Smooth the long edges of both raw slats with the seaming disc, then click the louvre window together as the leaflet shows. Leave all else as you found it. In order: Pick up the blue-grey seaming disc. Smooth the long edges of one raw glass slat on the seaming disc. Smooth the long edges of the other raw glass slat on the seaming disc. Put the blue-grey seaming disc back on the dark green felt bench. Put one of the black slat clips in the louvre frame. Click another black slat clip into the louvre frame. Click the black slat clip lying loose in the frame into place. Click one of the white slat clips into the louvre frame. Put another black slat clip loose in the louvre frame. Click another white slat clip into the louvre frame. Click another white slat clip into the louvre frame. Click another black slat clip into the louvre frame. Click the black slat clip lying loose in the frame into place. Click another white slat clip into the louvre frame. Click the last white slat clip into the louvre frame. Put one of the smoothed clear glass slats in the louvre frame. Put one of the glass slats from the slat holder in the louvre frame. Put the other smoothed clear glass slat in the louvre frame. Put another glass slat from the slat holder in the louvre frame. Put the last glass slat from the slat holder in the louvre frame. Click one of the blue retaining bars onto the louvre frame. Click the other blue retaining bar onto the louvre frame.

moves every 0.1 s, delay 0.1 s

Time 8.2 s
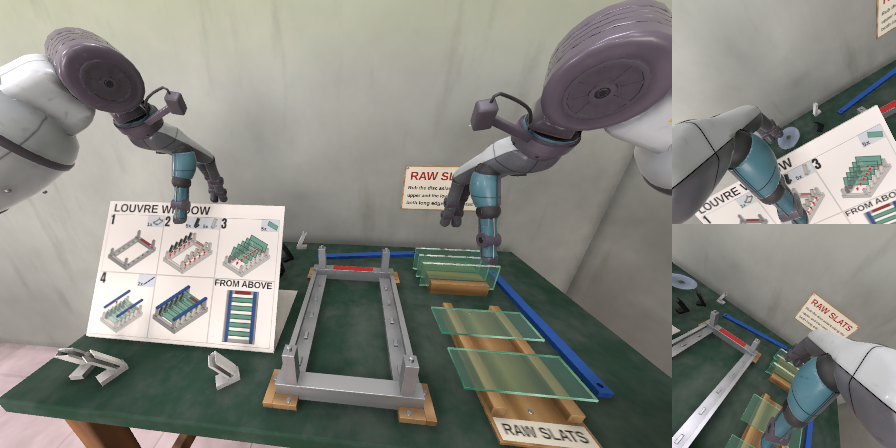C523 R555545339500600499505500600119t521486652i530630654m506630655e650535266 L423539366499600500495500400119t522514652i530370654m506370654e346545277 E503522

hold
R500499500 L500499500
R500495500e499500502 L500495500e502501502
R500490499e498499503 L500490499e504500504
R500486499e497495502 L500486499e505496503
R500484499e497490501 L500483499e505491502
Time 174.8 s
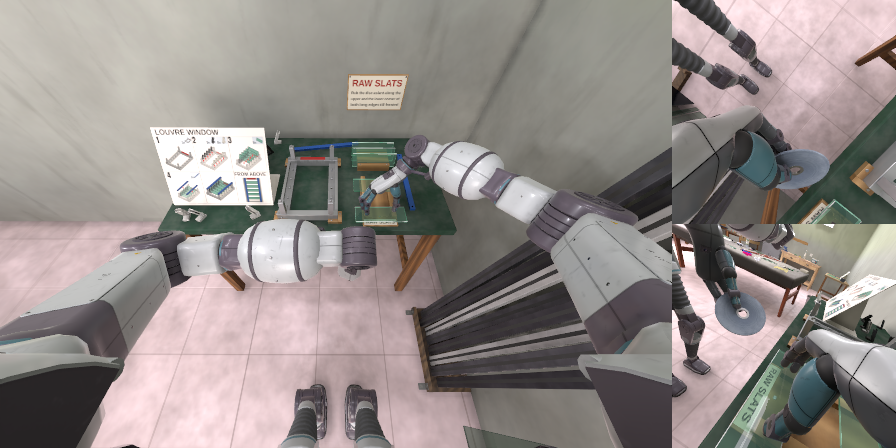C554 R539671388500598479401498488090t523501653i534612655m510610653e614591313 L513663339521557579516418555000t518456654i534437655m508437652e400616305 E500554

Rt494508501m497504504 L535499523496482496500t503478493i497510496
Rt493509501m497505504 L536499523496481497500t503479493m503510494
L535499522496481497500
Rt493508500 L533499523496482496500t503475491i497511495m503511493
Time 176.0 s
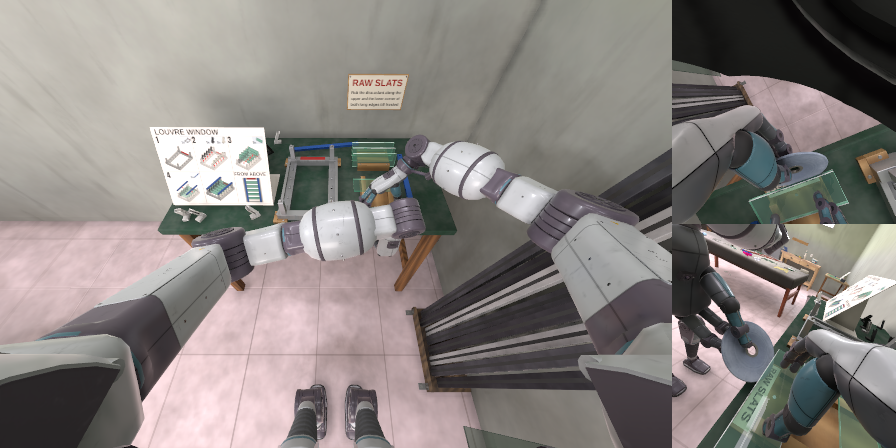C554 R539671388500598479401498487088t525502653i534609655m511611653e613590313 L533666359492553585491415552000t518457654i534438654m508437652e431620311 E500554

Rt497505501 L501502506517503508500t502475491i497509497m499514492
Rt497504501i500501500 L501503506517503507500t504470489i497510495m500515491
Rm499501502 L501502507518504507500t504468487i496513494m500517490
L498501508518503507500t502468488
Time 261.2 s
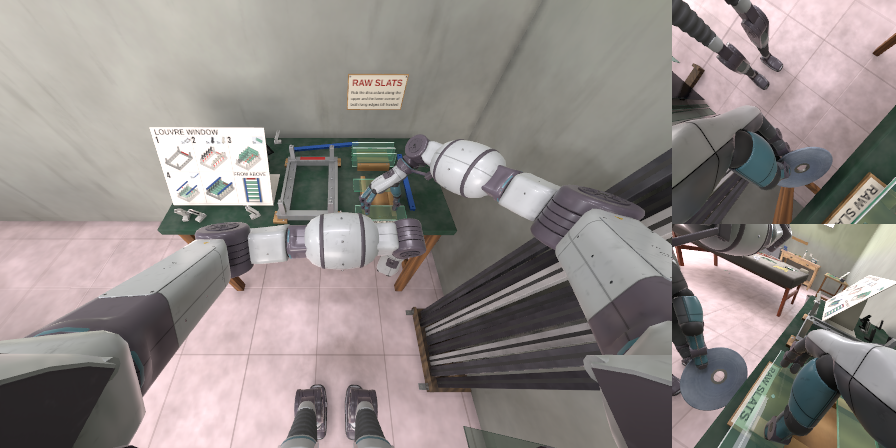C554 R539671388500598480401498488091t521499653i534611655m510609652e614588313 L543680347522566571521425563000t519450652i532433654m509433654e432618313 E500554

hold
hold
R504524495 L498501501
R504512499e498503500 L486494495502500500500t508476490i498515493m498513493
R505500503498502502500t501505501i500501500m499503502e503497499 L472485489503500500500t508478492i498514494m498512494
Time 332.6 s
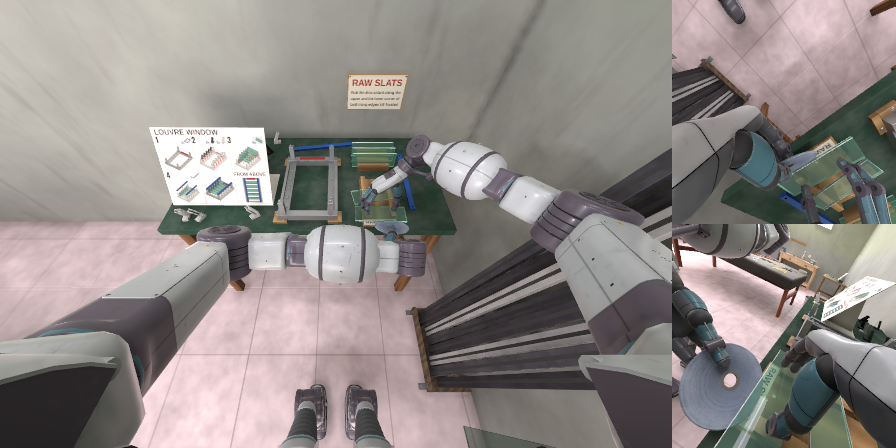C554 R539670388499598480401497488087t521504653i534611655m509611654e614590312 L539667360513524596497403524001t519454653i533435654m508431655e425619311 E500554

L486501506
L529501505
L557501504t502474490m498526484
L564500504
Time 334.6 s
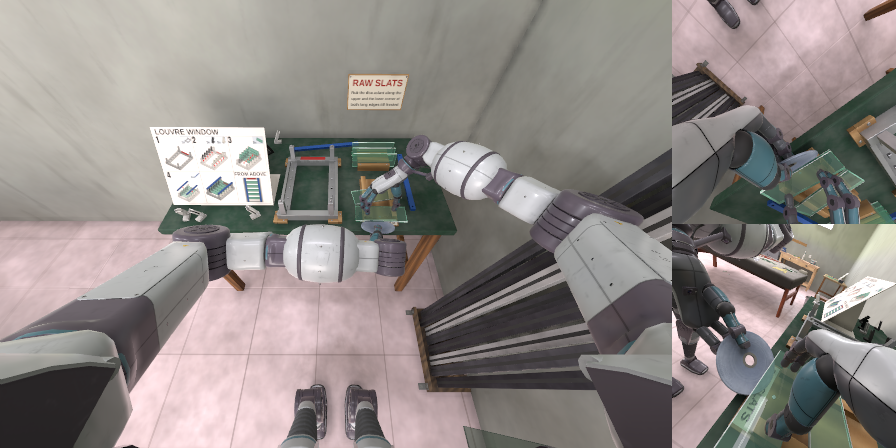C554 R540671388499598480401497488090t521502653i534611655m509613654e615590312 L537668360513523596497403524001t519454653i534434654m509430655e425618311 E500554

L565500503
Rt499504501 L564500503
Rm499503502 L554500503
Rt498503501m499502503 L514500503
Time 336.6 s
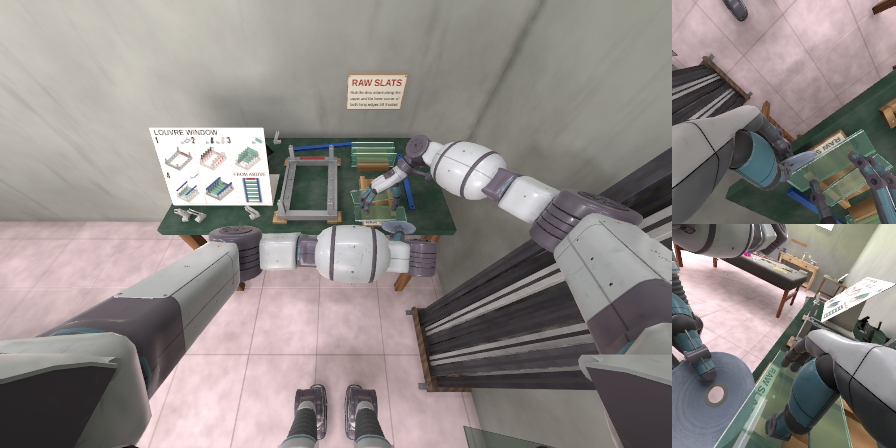C554 R539671388499598480401497488089t521503653i534611655m509614655e614590312 L545667360513524596497403524001t519454653i534434654m507431654e431619311 E500554

Rm499496501 L447501506
Rt498508500m499496501 L486502505
L529501505
Rm499496502 L557501504m499525485
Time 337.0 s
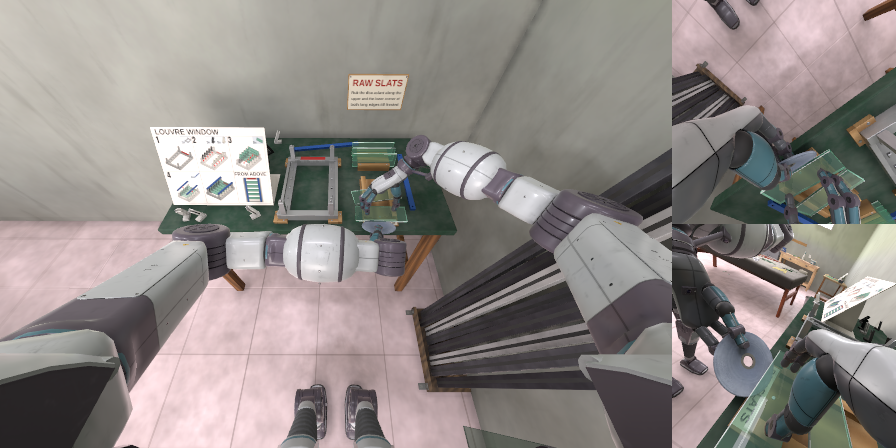C554 R540671388499598480401497488090t521501653i534611655m509612654e615590312 L537668360513523596497403524001t518454653i534434654m507430654e425618311 E500554

Rt499510501 L564501504
Rt499511501m499496502 L563500503
L554500503m498526483
Rm499494502 L515500503
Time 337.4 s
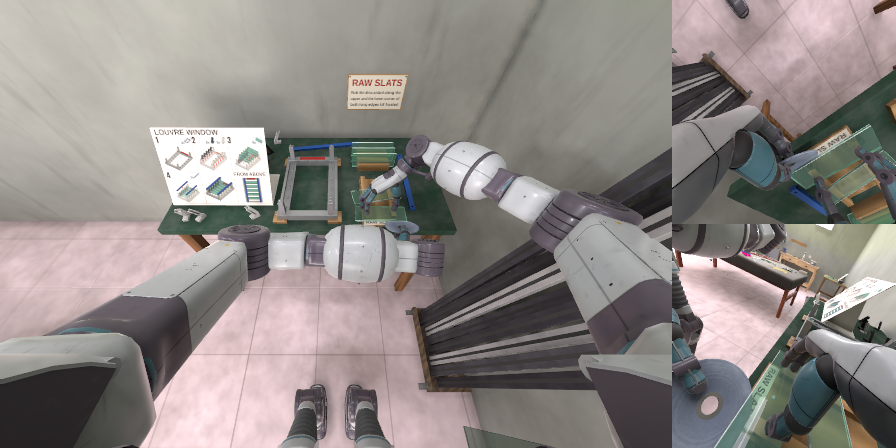C554 R539671388499598480401497488090t521503653i534611655m509614654e614590312 L558668360511523597498403524001t519454653i534434654m509430655e442620312 E500554

L472500504
Rt498510501m499493501 L444500505m499524486
Rm499492501 L437500506
Rm499492501 L437501506
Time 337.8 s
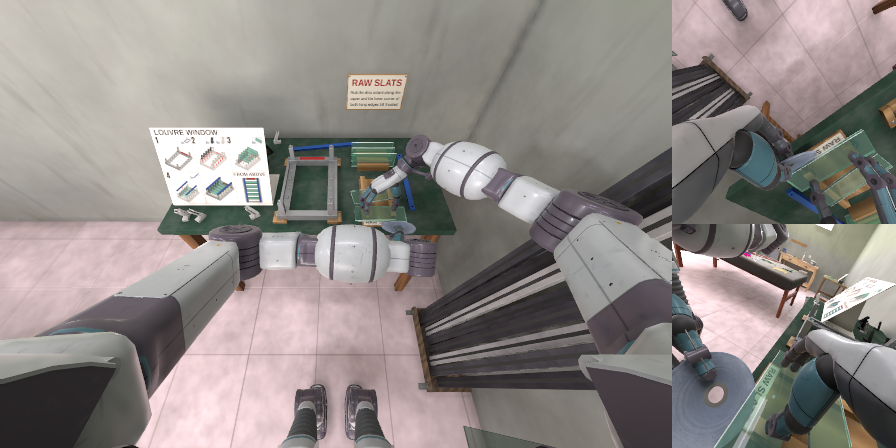C554 R539671388499598480401497488090t521503653i534611655m509613654e614590312 L545667360513524596497403524001t519454653i534434654m508430654e431619312 E500554

Rt498511501m499492501 L446501506
L486501505
L529501505
Rt499513501m499492502 L558501504m499526484
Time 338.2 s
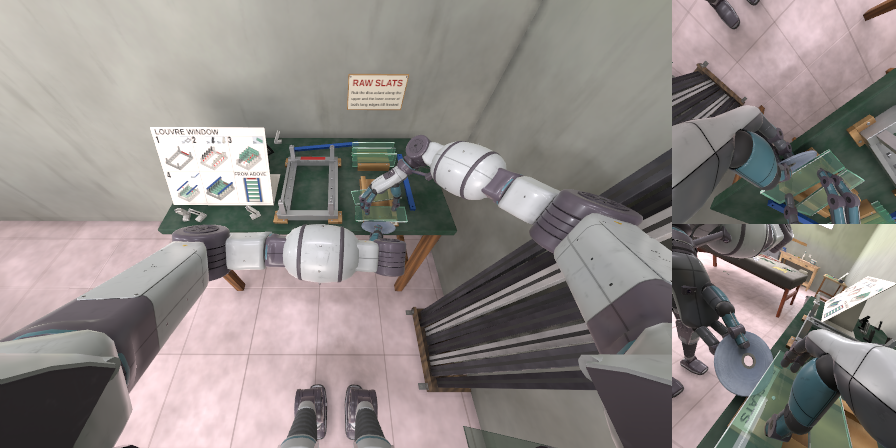C554 R540671388500598480401497488090t521501653i534611655m509612654e615590312 L537667360513523596497403524001t518454653i534434654m508430655e425618311 E500554

L564501504
Rt499514501 L564500503
Rt499514501 L557500503500500499500
L533499503495501500500
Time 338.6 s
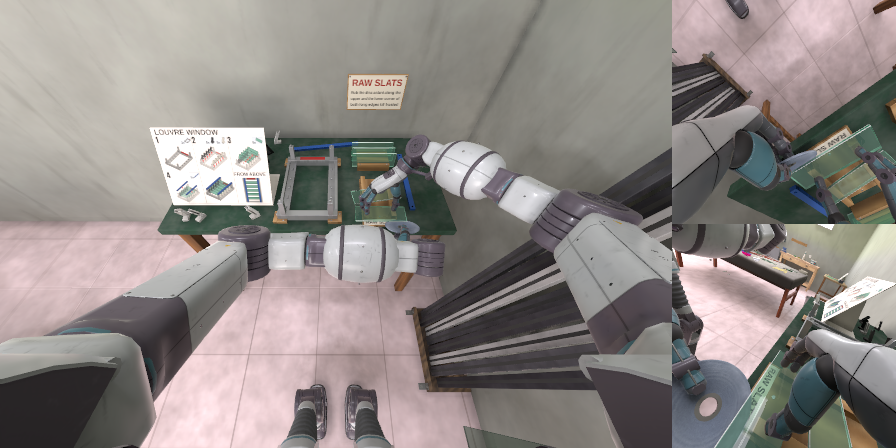C554 R539671388499598480401497488089t521503653i534611655m509614654e614590312 L561668360511524596498403524001t518454653i534434654m508430655e448620312 E500554

L506499504490502501500
Rm499490502 L489500505486502502500
Rm499489501 L485501505485502502500
L485501505484502503500
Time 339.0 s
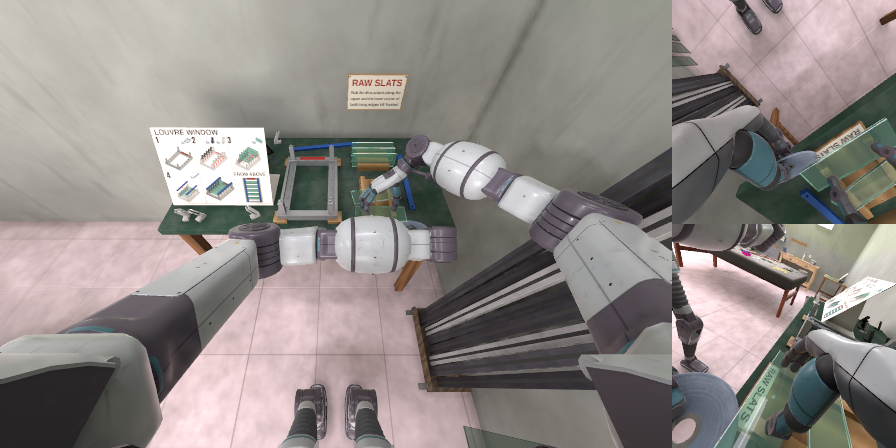C554 R539671388499598480401497488089t521503654i534611655m509613655e614590312 L560667360513541590500409541000t519453653i534434654m507432654e448618313 E500554

Rt498514500 L486501504484502503500
Rm499489501 L487501504484501503500
L487502501485501503500
Rt499515500 L491498487490501502500
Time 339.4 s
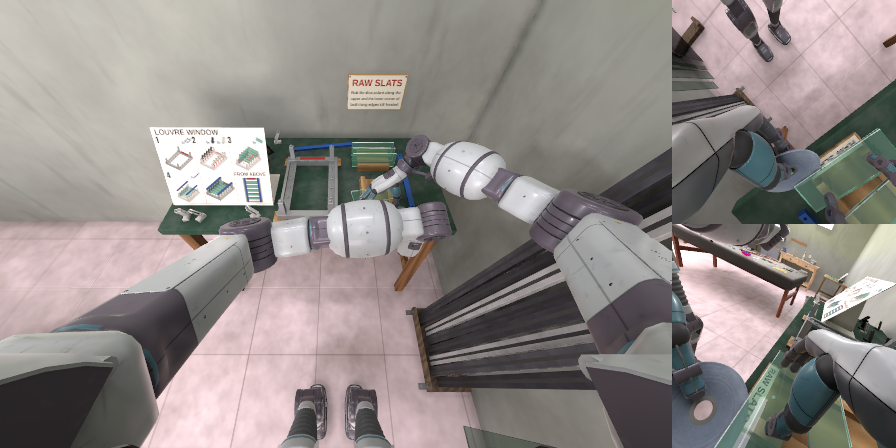C554 R539671388499598480401497488089t521503653i534611655m509612654e614590312 L554668360513559579505420559000t519452652i534434654m507434653e445616315 E500554

L496493471495500501500
Rm498490501 L499493461498500501500
L497497464499501501500t502477492i498508497m499521486
Rt499516501 L489515481498505502500
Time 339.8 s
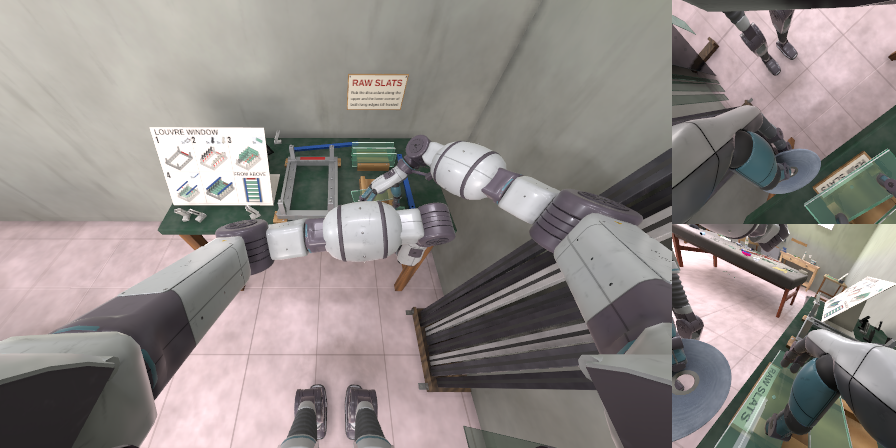C554 R539671388499598480401497488088t521503653i534611655m509611654e614590313 L553665346513563577506422562000t519452652i534434654m508434654e443618314 E500554

L481533499497509504500
L475544509496512504500
L476542509496512504500t501477491m497522485
Rm498493502 L485528506
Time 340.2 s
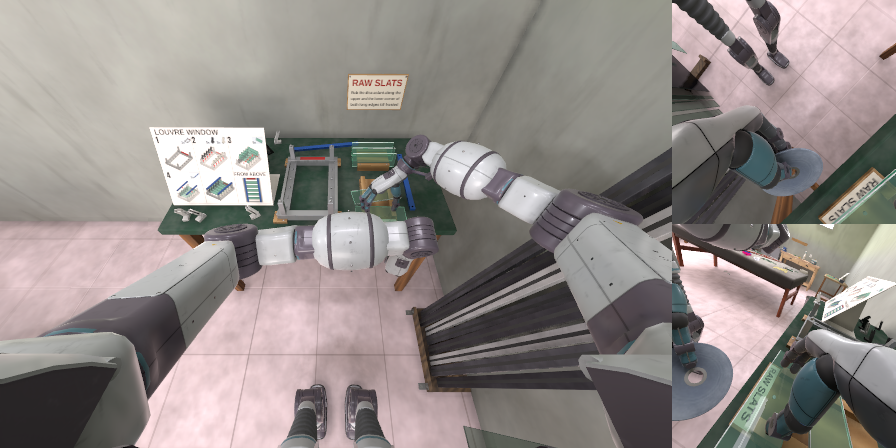C554 R539671388500598480401497488087t521504653i534611655m509609654e614590312 L545679345521566572519425564000t520452653i535433654m509434653e434619312 E500554

Rm498494502 L495512504499503501500
Rm498495502
Rt500516500
Rm499495502
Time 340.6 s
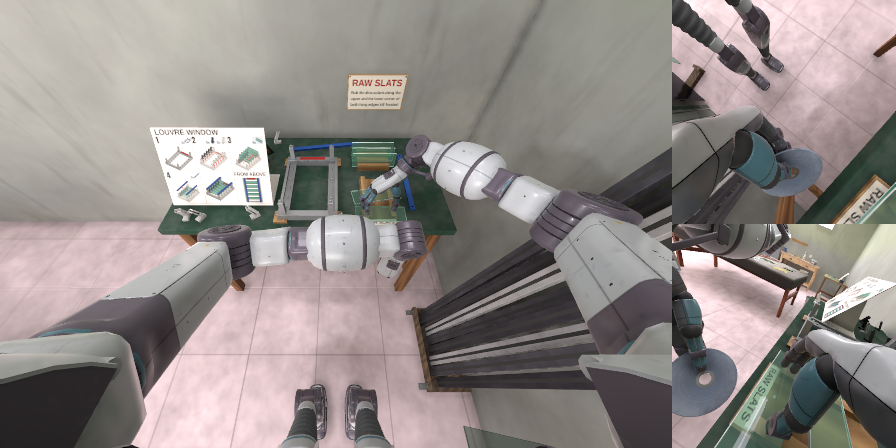C554 R539671388500598480401497488086t521504653i534611655m509610654e614590313 L543681346522567571521426563000t520452653i535433654m509434653e432619312 E500554

Rm499496502
hold
Rm498497502 L500501502
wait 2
Rm498497502
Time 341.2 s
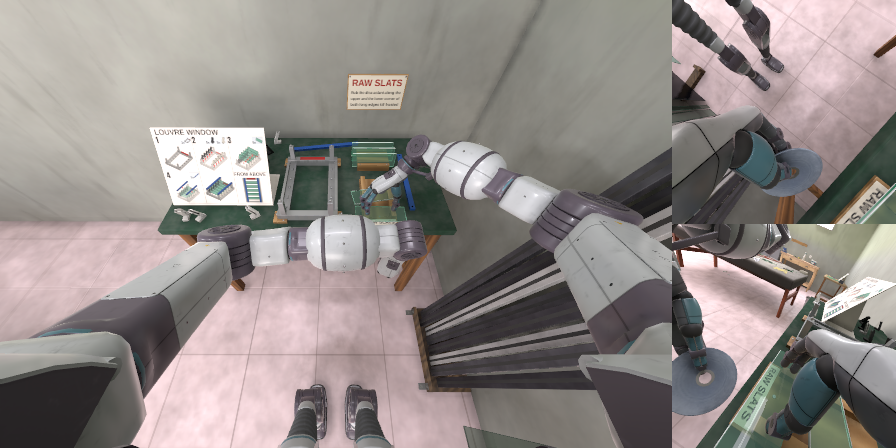C554 R539671388499598480401497488086t521505653i534611655m509610654e614590312 L543681346522567571521426564000t520452653i535433654m509434653e432619312 E500554

Rm498498502
R502519497497501500500t500514501i500501500m498499502 L492498501500500500500t501479492m498520487
R502506498497502500500m498500502 L477489499502500499500t501481493i498507497m498519488
R502498497501504500500t501512501m499500502 L464481497504500498500t501482493m498518488
R501494496508507499500t501506500e525492484 L460478496504500498500t501482494m499517490
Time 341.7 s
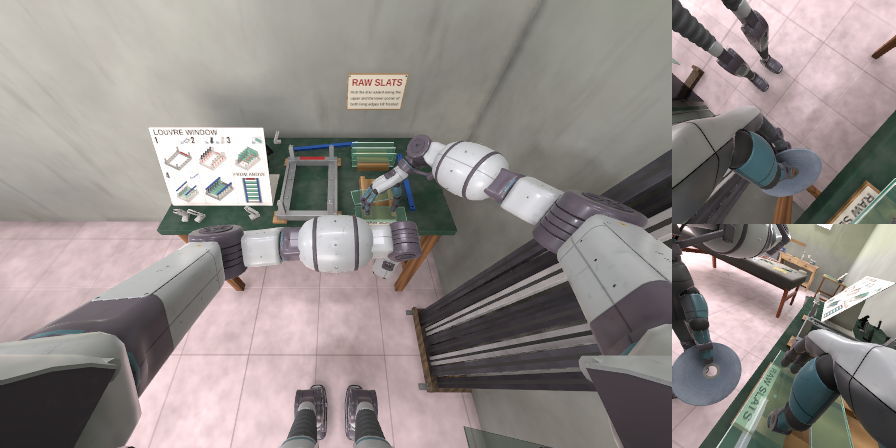C555 R539669385499598480401497490075t521516654i534612655m508611656e616589309 L535676343523565573521424561000t520452653i535433654m509435653e422618309 E500554

R500491494513508498500t500494500 L460478493504499499500t501483494
R500492491515508498500t500488500m501501499 L460479491504499499500
R500498491511514498500t500488499m501502498 L463483491503500499500m500515491
R500502495506525499500 L468487493503500499500t502483494i498507498
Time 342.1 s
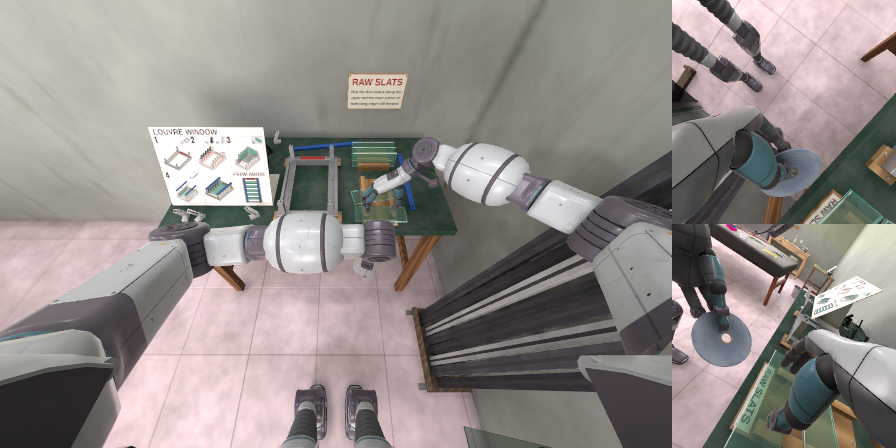C555 R540666385501600497400501500083t521509654i534612655m508611656e626586303 L520667341523560576519420557000t519453653i534433654m507435653e409614309 E500554

R499504499502533501500t500496499 L473489495502499499500
R500505499500536501500e517506476 L480493496502499499500
R500504498500536501500e511520473 L490497498
R500504497500536501500e505533470
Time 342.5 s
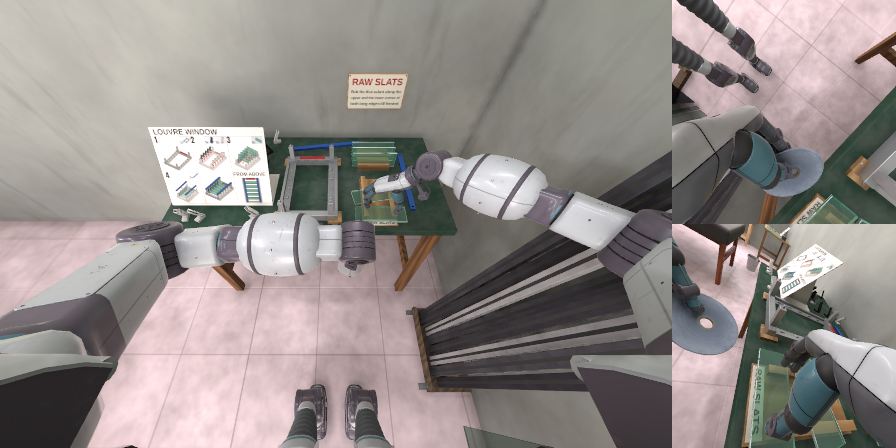C555 R540666384501600500410501544089t521503653i534612655m509613654e635585294 L511662340524557579517418554000t521453653i534434655m510435653e397611305 E500554

R500504498501537501500e497543469 Lt499483494m497516490
R500503500501538500500e489550469 L500503499
R500503500501540500500
R501504499501543499500 Lt501483494m501513492
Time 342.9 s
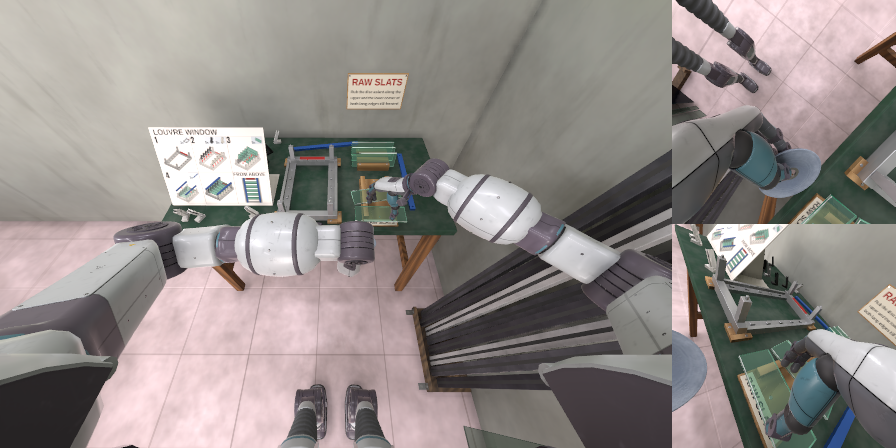C555 R539666384499600499450501587089t521503653i534612655m509613654e633605281 L510662339524557579517418554000t519453653i534433655m506436653e396610305 E500554

R500502499501547499500
R500502499501541499500
R500502500501524498500
hold
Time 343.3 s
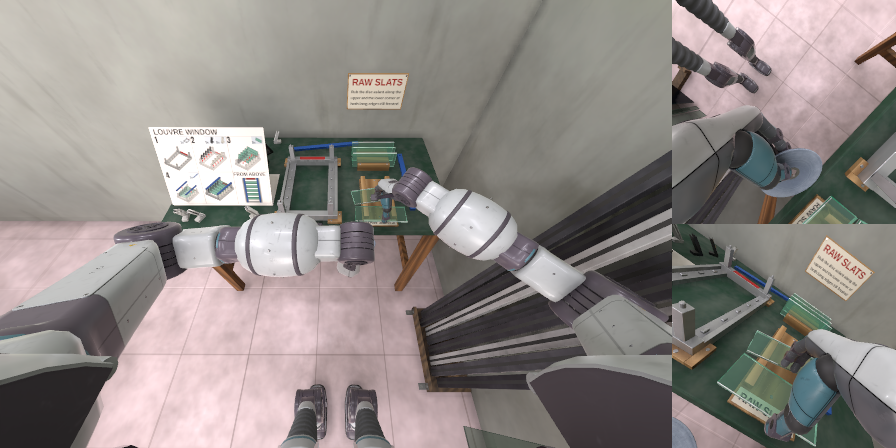C555 R540666384499600500500500600089t521503653i534612655m509613654e625616279 L510662339524557579517418554000t520453653i534433655m508435653e396611305 E500554

hold
hold
hold
R500502499
R499503499 L500501498
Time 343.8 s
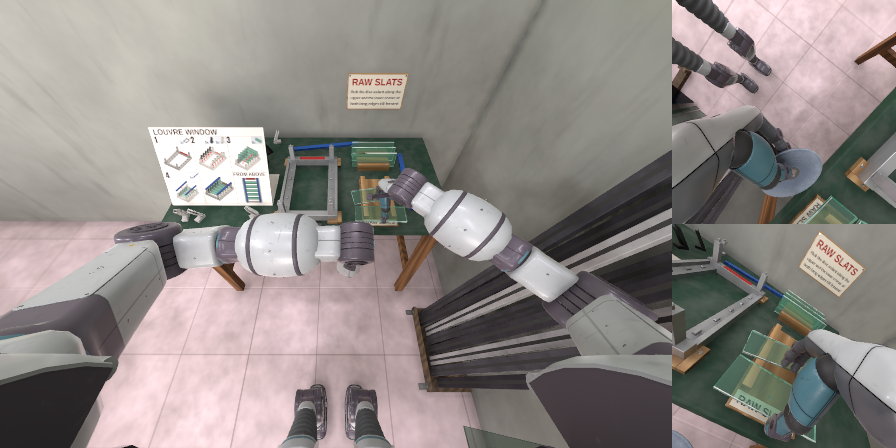C555 R540666384501600500501500600089t521503653i534612655m509613654e624616279 L510663339524557579517418554000t520453653i534433655m508435653e396611305 E500554

R499504498 L500501496
hold
hold
hold
